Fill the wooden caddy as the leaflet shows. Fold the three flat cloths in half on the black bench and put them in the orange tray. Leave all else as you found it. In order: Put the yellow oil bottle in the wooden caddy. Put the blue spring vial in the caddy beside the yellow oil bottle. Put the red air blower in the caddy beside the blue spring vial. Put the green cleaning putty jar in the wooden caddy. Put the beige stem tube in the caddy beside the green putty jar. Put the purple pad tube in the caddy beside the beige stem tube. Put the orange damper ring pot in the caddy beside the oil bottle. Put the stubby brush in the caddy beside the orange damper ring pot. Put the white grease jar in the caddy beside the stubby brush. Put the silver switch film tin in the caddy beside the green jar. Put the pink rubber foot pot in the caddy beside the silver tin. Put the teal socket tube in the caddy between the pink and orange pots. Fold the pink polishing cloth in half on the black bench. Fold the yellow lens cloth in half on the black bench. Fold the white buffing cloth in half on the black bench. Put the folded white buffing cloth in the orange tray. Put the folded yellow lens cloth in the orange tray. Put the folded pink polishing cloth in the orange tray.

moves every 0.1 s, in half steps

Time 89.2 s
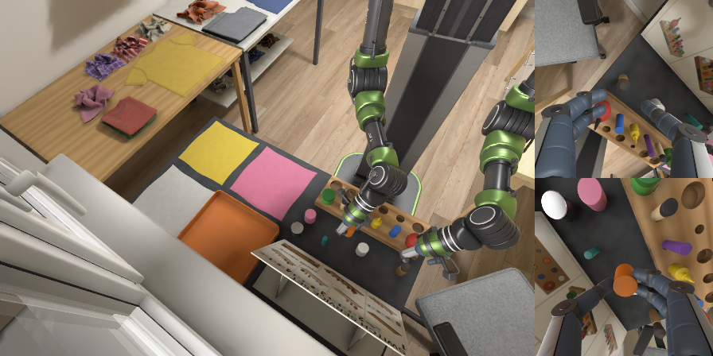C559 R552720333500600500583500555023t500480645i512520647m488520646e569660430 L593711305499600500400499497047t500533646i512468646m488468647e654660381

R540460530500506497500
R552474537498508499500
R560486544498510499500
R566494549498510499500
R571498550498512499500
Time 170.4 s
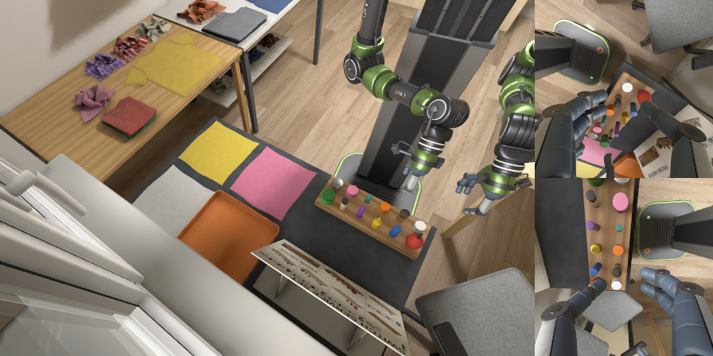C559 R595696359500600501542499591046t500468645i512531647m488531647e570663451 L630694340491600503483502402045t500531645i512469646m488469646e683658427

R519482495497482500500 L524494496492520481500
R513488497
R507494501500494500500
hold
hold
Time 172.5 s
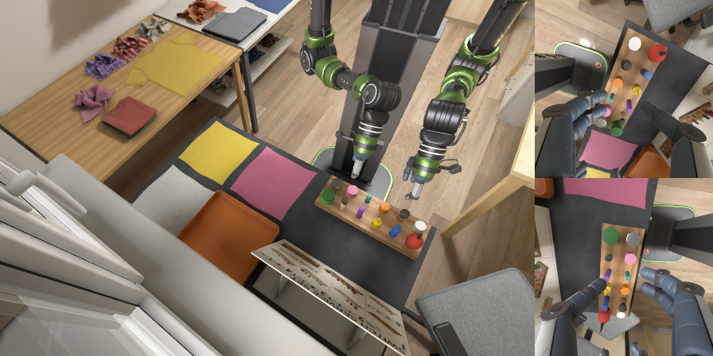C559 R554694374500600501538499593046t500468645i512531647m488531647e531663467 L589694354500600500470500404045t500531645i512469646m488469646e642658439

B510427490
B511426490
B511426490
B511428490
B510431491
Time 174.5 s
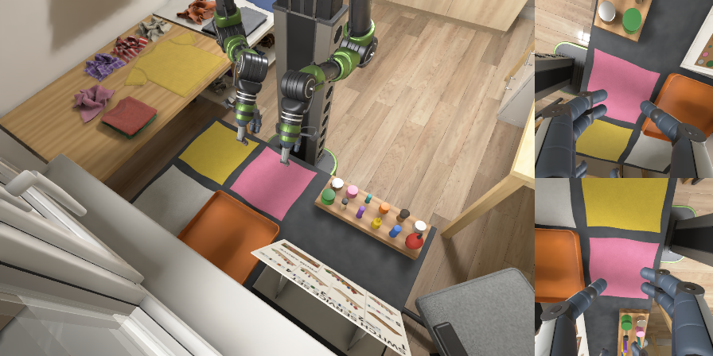C559 R474694409500600501545499589046t500468645i512531647m488531647e458663503 L507694386500600500463500407045t500531645i512469646m488469646e567658467

R500506503e500508500 L500506503e500508500
R502520501e500520500 L502520501e500520500
R502538501e500538500 L502538501e500538500
R500556503e499550502 L500556503e502550501
R499568502e499558504 L500568503e502556501
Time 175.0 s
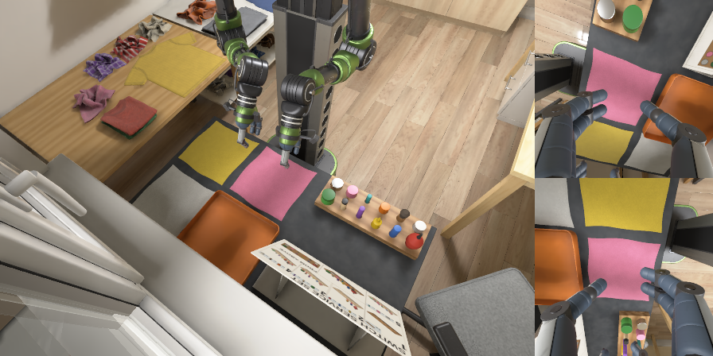C559 R474698409500600501545499589046t500468645i512531647m488531647e458667503 L507698386500600500463500407045t500531645i512469646m488469646e567662467

R499570502e499560504 L499570502e502558501
R499564502e499560502 L500564503e502558501
R500558503e500560500 L500558503e500560500
R500560503e500560500 L500558503e500560500
R500558503e500560500 L502556501e500560500
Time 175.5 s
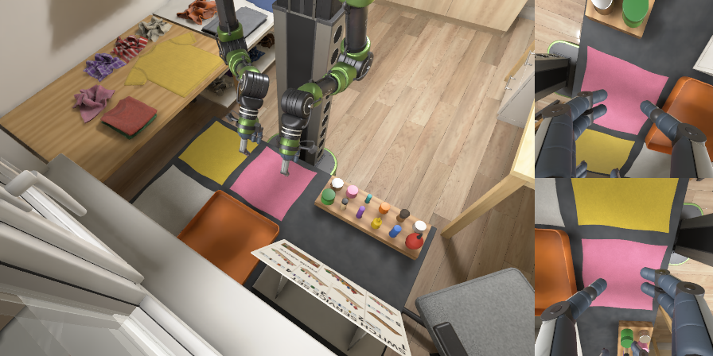C559 R474711409500600501545499589046t500468645i512531647m488531647e458679504 L507711386500600500463500407045t500531645i512469646m488469646e567674467

R500558503e500560500 L502558501e500560500
R502552501e501560498 L500552500e498560499
R502540501e501556496 L499542502e497556497
R502524501 L499524502
hold
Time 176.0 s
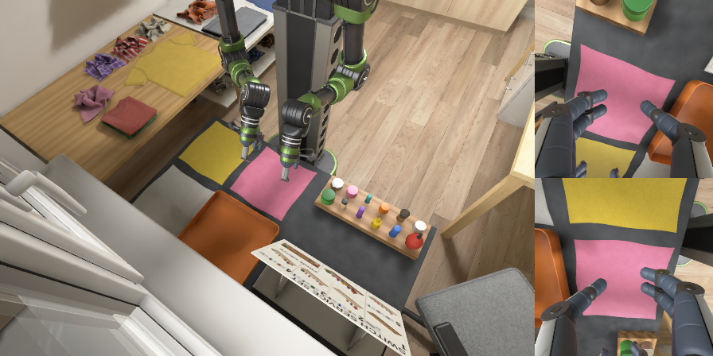C559 R474720409500600501545499589046t500468645i512531647m488531647e458689503 L507720386500600500463500407045t500531645i512469646m488469646e567684467

hold
hold
R499512502 L500512503
R499524502 L499524502
R499542502 L497542503
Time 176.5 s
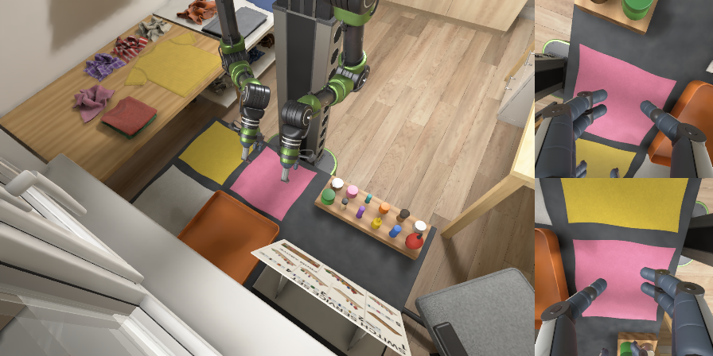C559 R474721409500600501545499589046t500468645i512531647m488531647e458690504 L507722386500600500463500407045t500531645i512469646m488469646e567685467

R499556502 L496556502500502500500
R499566502 L495566503
R497572500 L495572503
R497574500 L495574503500502500500
R497574500 L496572502
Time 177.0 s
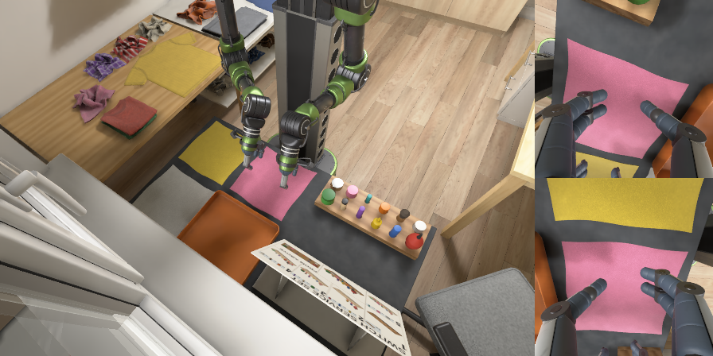C559 R474733409500600501545499589046t500468645i512531647m488531647e457690506 L506733386500600500462500407045t500531645i512469646m488469646e568685468

R497568503497500500500 L496568502
R497562503 L496560502499502502500
R499550502 L496550502
R499538502 L496538502
hold
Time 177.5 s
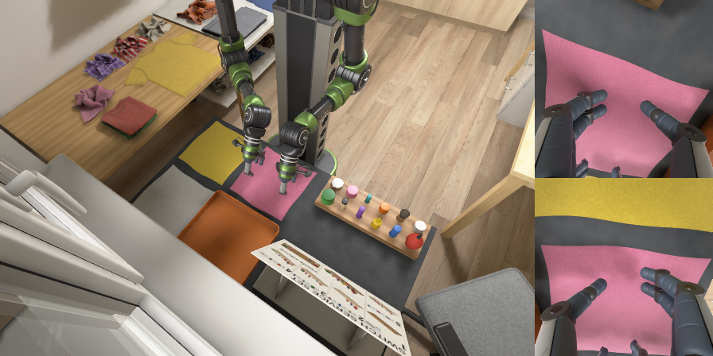C559 R473745409500600500545500589046t500468645i512531647m488531647e457690507 L505745386500600500461500408045t500531645i512469646m488469646e568685468

R499512502 L499512502
hold
hold
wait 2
R502500501
R502502501 L500502500
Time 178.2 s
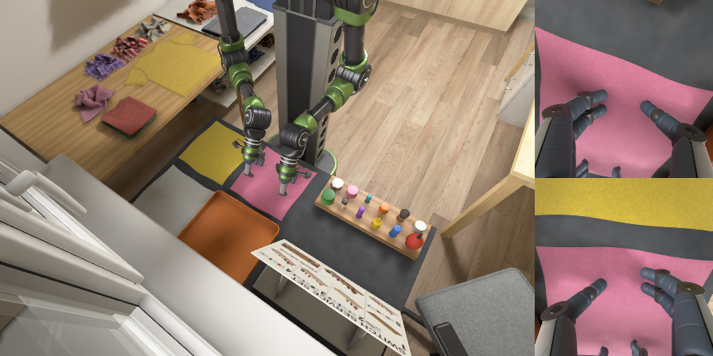C559 R473746409500600500545500589046t500468645i512531647m488531647e457690507 L505746386500600500461500408045t500531645i512469646m488469646e568685468

R502504501
R502506501
R500506500 L500502503
R500508500 L500504503
R499508502 L500506503
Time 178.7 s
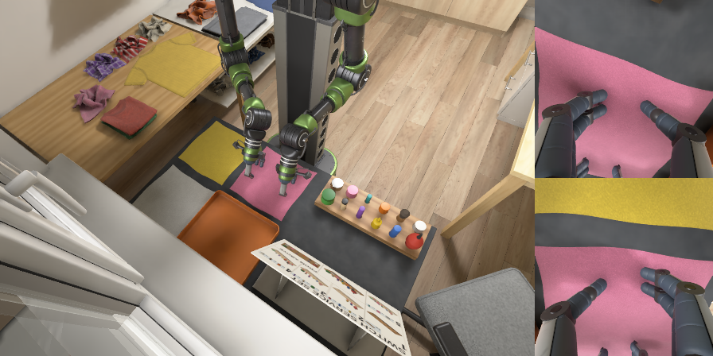C559 R473748409500600500545500589046t500468645i512531647m488531647e457690507 L505747386500600500461500408045t500531645i512469646m488469646e568685468

R500508503
R500508503 L500506500
L500506500
R499506502 L500506500
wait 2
Rt500504500i500496500m500496500 Lt500496500i500504500m500504500
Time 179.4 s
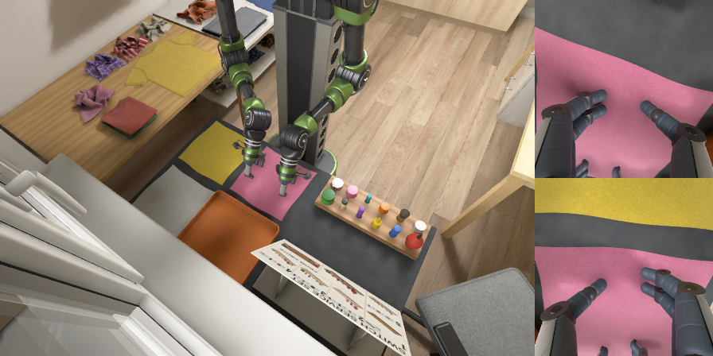C559 R473748409500600500545500589046t500468645i512531646m488530646e457690507 L505748386500600500461500408045t500531645i512469646m488469646e568685467

Rt500505500
Ri500495500m500495500 Lt500496500
R499504502t500505500 Lt500496500i500505500m500505500
Rt500505500 Lt500496500
Rt500505500i500495500m500495500 Lt500496500m500505500
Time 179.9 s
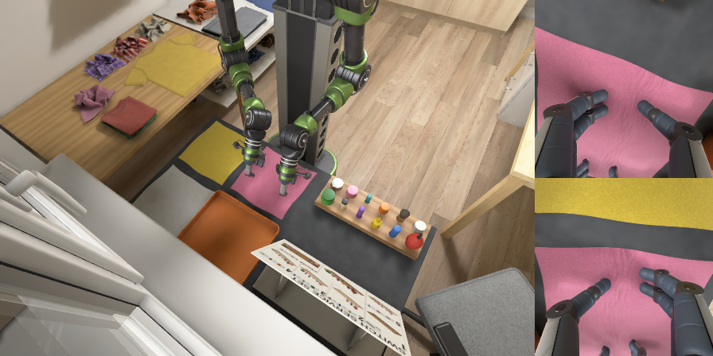C559 R473748409500600500545500589038t500473645i512529646m488529646e457690507 L505748387500600500461500408040t500528645i512470646m488471646e568685467

Rt500505500i500501500m500500501 Lt500495500i500501500m500505500
Rt500505500 Li500501500m500505500
R498506499t500505500 L500504500t500495500m500505500
Rt500505500 Lt500495500i500501500m500505500
Rt500505500m500499500 Lt500495500
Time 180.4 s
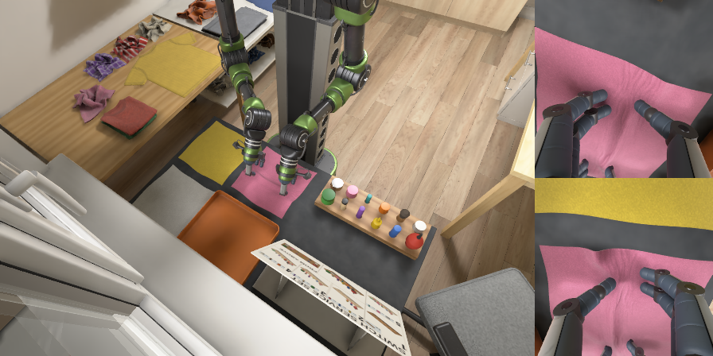C559 R473748409500600500545500589031t500481645i512530646m488530647e457690507 L505748386500600500461500408033t500522646i512469647m488476647e568685467

R499504502t500505500 Lt500495500m500506500
Rt500505500 Lt500494500m500501500
Rt500505500m500499500 L500504500t500494500
Rt500506500 Lt500494500
R500506503t500502499 Lt500493499
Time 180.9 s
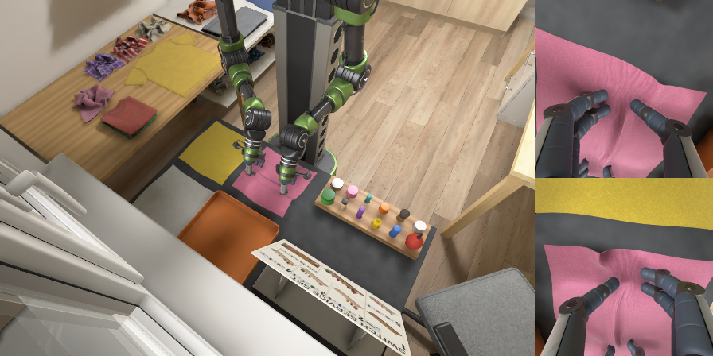C559 R473748408500600500545500589028t500486646i512530646m488531647e457690507 L505748386500600500461500408027t500517646i512470647m488475647e568685467

Rt500509496i500493499m500492498 Lt500491497i500506499m500508498
Rt500516492i500487497m500485496 Lt500484493i500513497m500515496
Rt500521489i500483495m500481495 Lt500480489i500518495m500520493
Rt500515492i500485496 Li500515496m500517495
R500502500t500509496i500489498m500491498 L500502500t500490495i500511497m500512496
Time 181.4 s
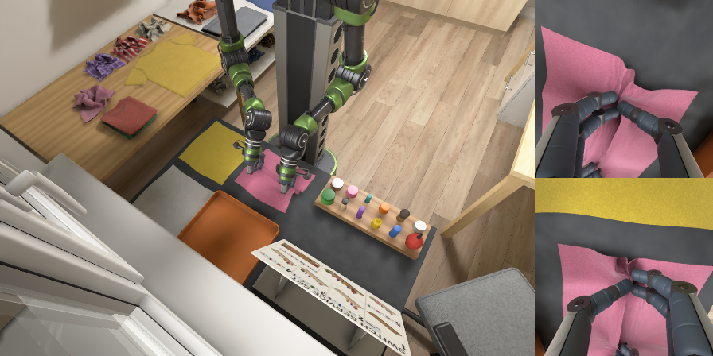C559 R473748409500600500545500589000t500503638i512518643m488516643e457690507 L505748386500600500461500408000t500499638i512483644m488487644e568685467

R499504502t500507498m500492499 Li500508498m500510497
L500504503t500494498
R499506502t500508497i500491498m500491498 Lt500493497i500507498m500511496
Rt500509496i500490497m500490497 Li500508498
Lt500492497m500512496
Rt500510495i500490497
Rm500489497 L500504500
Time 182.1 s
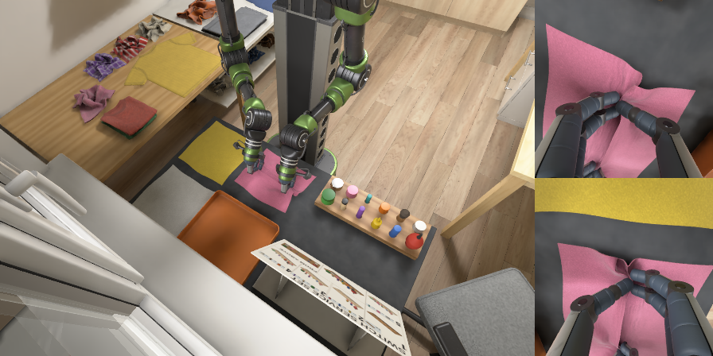C559 R473748409500600500545500589000t500504640i512517645m488516644e457690507 L505748386500600499461499408000t500498640i512486644m488488645e568685467

Ri500489497 Lt500491496i500509497m500513495
hold
Rt500510494
R499506502t500511494 Lt500491495m500514494
Li500509497
L500504503
Ri500488496m500488496
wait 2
R497502503 L502500501
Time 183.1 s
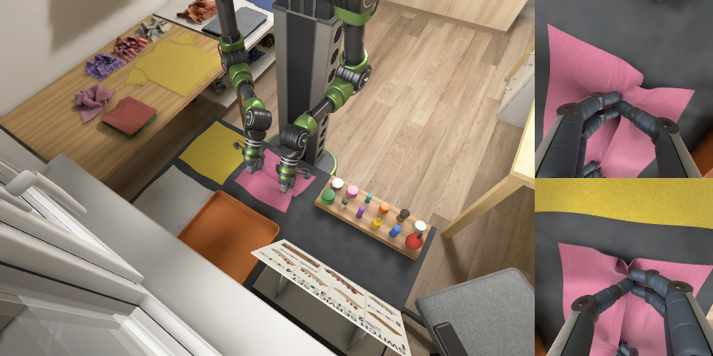C559 R473748409500600500545500589000t500504641i512517645m488516645e457690507 L505748386500600500461499408000t500498640i512486644m488488645e568685467

R497498503 L502496501
R499490502 L502490501
R499484502 L499482502t500490495
R499476502 L499478502i500508497m500514494
R499474502t500512494i500488496m500488496 L499474502
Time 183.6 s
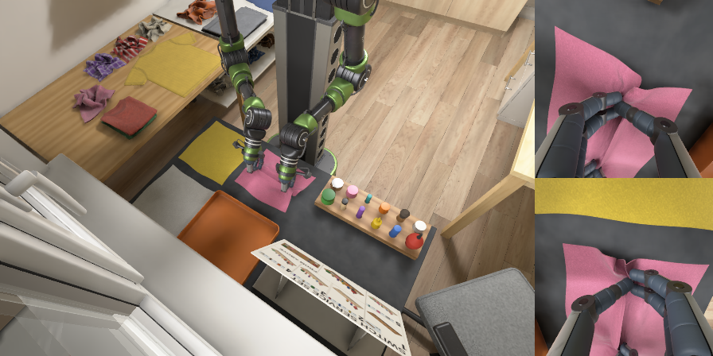C559 R473746409500600500545500589000t500504641i512516645m488515645e457690507 L505746386500600500461500408000t500495639i512489643m488489645e568685468

R499476502 L502476501m500514495
R499478502t500512493m500487495 L502478501t500492496
R499482502t500512493i500487495m500486495 L502482501i500507498
R500486503 L500484500m500513494
Lt500491495i500508497
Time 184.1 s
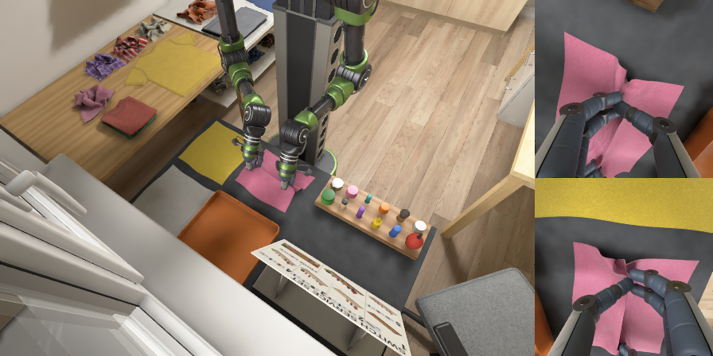C559 R473742409500600500545500589000t500504641i512516645m488516646e457690507 L505742386500600500461500408000t500495640i512490644m488491646e568685468

Lm500514494
Rt500513492 Li500508497
hold
hold
Lt500490495i500508497
hold
hold
Lt500490494i500509496m500515493
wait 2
R500492500 L500492503
R502484501 L500484503
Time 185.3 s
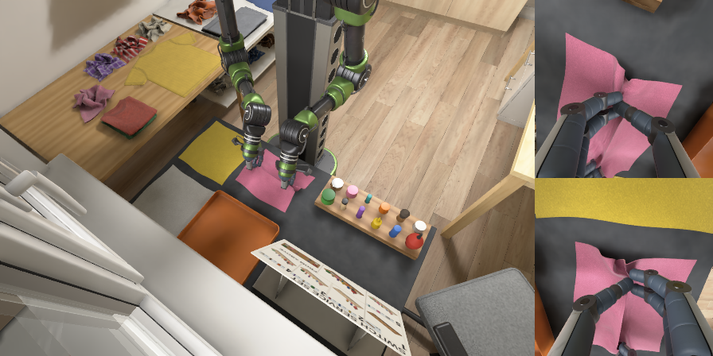C559 R473742409500600500545500589000t500504641i512516645m488515646e457690507 L505741386500600500461500408000t500494640i512490644m488490646e568685468

R502472501 L502472504
R502464504 L502464504
R502458504 L502458504
R503454505 L502454504
R503452505500502500500 L502454504
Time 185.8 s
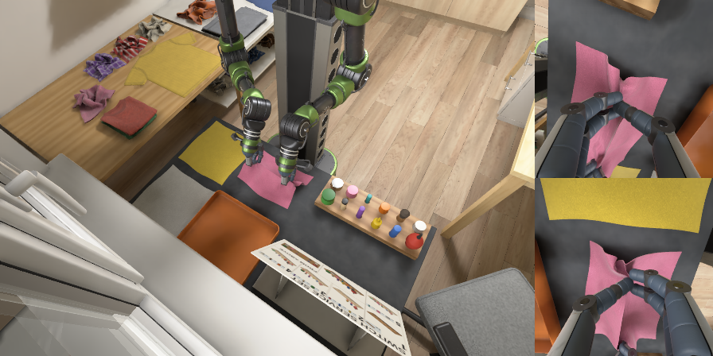C559 R474735409500600500545500589000t500504641i512516645m488515646e457690507 L505734387500600500461500408000t500494640i512490644m488491646e569684468

R503452505 L502454504
R503452505 L503454505
R502454504 L503454505
R503454505 L503452505
R503454505 L502454504
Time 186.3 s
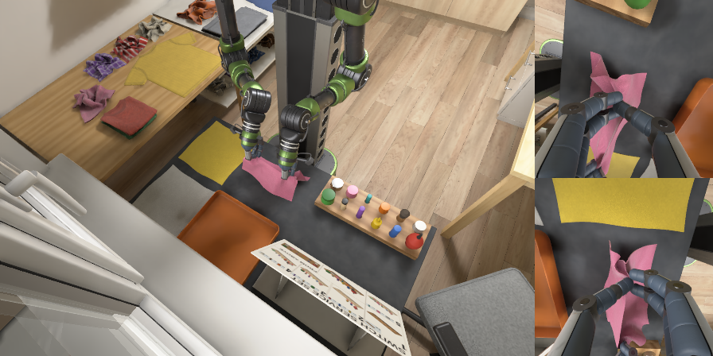C559 R474726410500600500546500589000t500504641i512516645m488515646e457690506 L505726388500600500461500408000t500494640i512490644m488491646e569684468

R503452505 L502454504
R502454504 L501454506
R502456504 L502456507
R502460504 L501460506
R502468504 L502468504
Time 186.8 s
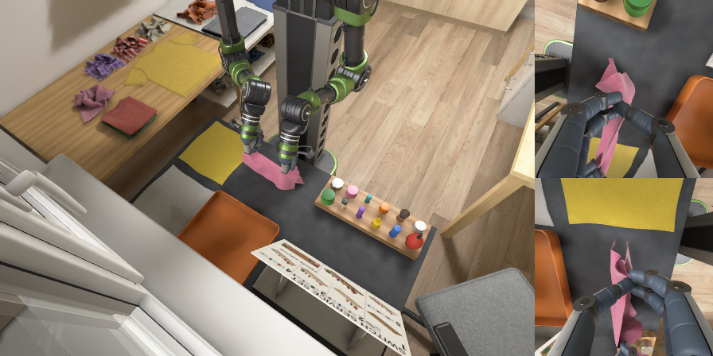C559 R475718410500600500546500589000t500504641i512516645m488515646e458690504 L506718388500600500461500408000t500494640i512490644m488491646e568685467

R502476504 L500476503
R500484503 L502484501
hold
hold
hold
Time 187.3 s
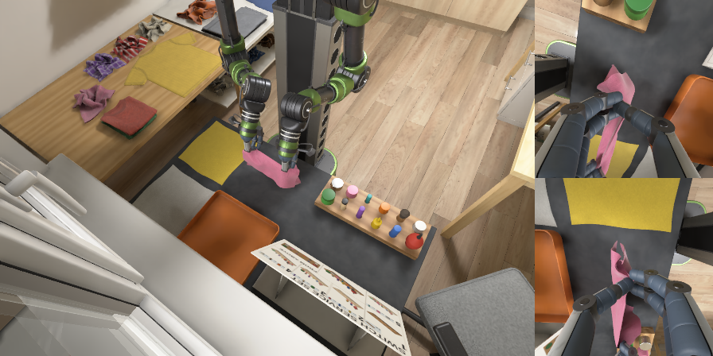C559 R475715410500600500546500589000t500504641i512516645m488515646e458690503 L506715388500600500461500408000t500494640i512490644m488491646e567685466

hold
hold
hold
hold
hold
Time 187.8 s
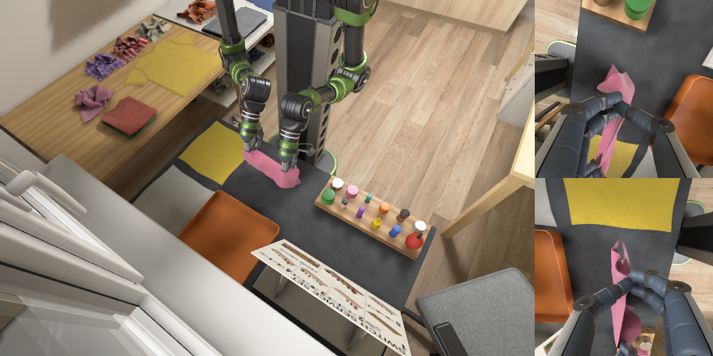C559 R475715410500600500546500589000t500504641i512516645m488515646e458690503 L506715388500600500461500408000t500494640i512490644m488491646e567685466

hold
hold
hold
hold
hold
hold
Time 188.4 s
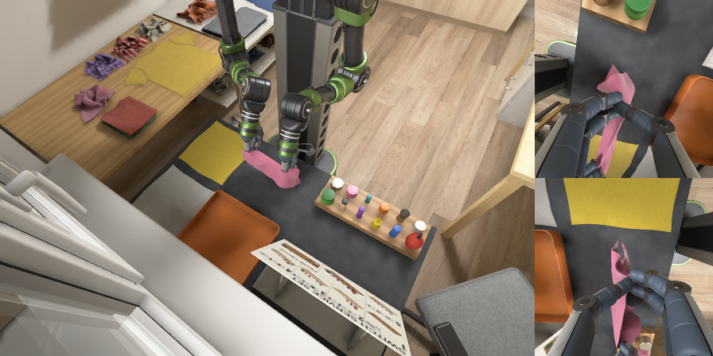C559 R475715410500600500546500589000t500504641i512516645m488515646e458690503 L506715388500600500461500408000t500494640i512490644m488491646e567685466

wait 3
R502500501
R498504499 L498504499
R497512495 L495512496
R492520491 L492520491
R489526486 L490528487501502498500
R485528480 L487530481
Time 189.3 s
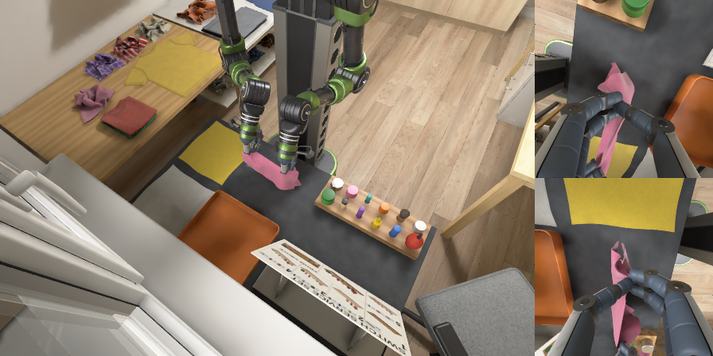C559 R474718409500600500546500589000t500504641i512516645m488515646e458690503 L505718387500600500461500408000t500494640i512490644m488491646e567686465

R483528476 L484530479
R482528475 L482528475500500500500
R480528474 L480526474
R480526474 L480526474
R480526474 L480526474
